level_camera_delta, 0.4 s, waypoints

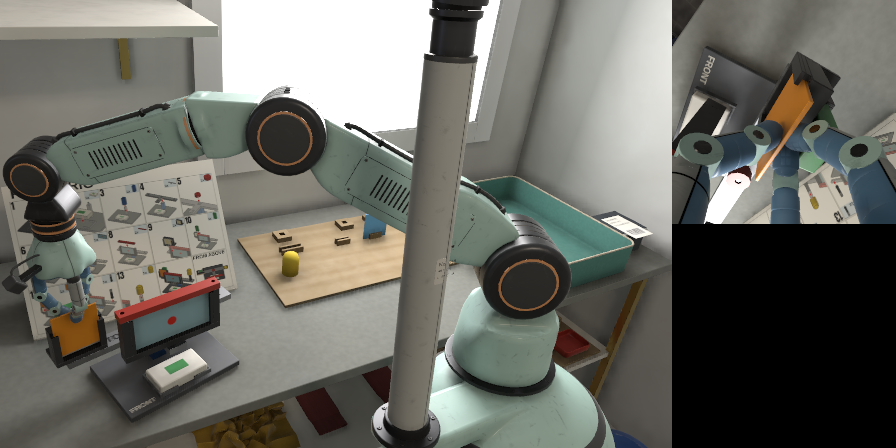R -373 589 717, 2 100 3, -68 -1 73, 0, tips 0 -9 147, 6 4 146, -5 4 146. Base. Camera 772, 4 48 88, 100 -8 0

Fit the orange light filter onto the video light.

R500510500500500500505t500514493i485491489m515490489
